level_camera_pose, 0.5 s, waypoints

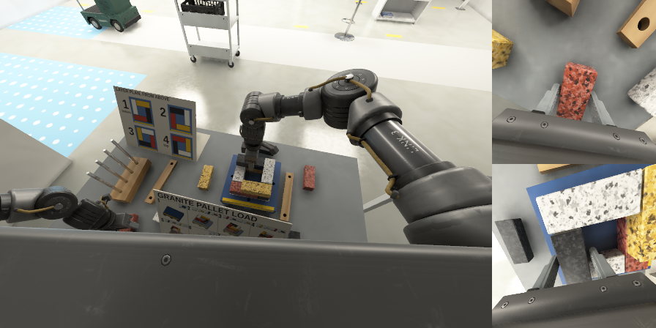R 29 619 387, 1 100 -1, -20 0 -98, 58. L -484 711 127, 0 100 0, 99 0 11, 53. Base. Camera 731, 0 86 52, 100 0 0
R507655347501600499480500402058 L379678282500600500599500511053 B500500500

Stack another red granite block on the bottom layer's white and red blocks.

R507652347502600499480500402058 L379675283500600500599500511035
